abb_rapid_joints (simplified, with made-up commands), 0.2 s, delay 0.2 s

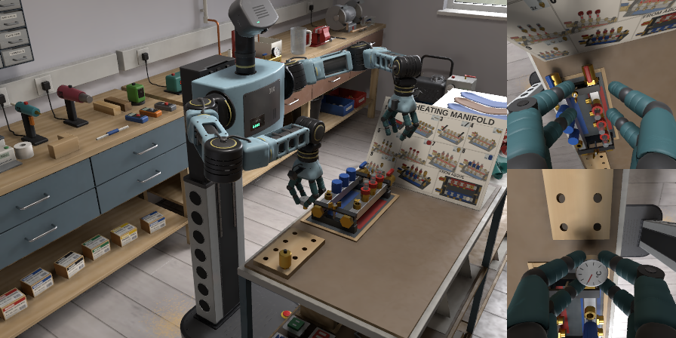R joints 90 43 -93 128 -92 89 85, 348 -108 129, -1 -2 -100, -100 0 1, 13, tips 19 -14 130, 19 15 130, -19 16 130, -19 -14 130. L joints 106 62 -95 104 -80 97 28, 463 281 231, 0 0 -100, 97 -26 0, 37, tips 19 27 131, 19 -27 131, -19 -26 131, -19 27 131. Torso joints 738. Base. Camera 996 -1211 889, -54 71 -46, 80 60 -2
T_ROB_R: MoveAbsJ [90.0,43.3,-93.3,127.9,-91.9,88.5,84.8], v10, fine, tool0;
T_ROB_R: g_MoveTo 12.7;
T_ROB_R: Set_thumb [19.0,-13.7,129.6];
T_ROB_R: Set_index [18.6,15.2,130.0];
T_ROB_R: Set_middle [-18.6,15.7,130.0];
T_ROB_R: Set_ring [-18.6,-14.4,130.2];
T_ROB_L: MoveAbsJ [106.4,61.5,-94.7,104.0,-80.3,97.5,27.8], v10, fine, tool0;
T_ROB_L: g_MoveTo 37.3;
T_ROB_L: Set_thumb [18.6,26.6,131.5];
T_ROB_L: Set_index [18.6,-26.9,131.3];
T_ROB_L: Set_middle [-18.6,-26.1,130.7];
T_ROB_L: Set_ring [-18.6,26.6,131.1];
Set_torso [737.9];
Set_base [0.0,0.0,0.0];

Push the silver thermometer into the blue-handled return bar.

T_ROB_R: MoveAbsJ [88.4,15.7,-92.1,109.5,-92.2,88.5,94.0], v600, fine, tool0;
T_ROB_R: g_MoveTo 0.0;
T_ROB_R: Set_thumb [18.9,-3.4,125.9];
T_ROB_R: Set_index [18.6,-2.5,122.1];
T_ROB_R: Set_middle [-18.6,-2.1,122.1];
T_ROB_R: Set_ring [-18.6,4.2,122.3];
T_ROB_L: MoveAbsJ [106.4,61.6,-94.7,104.1,-80.3,97.5,27.8], v10, fine, tool0;
T_ROB_L: Set_index [18.6,-27.0,131.3];
T_ROB_L: Set_middle [-18.6,-26.4,130.7];
T_ROB_L: Set_ring [-18.6,26.4,131.2];
Set_base [0.0,0.1,0.0];
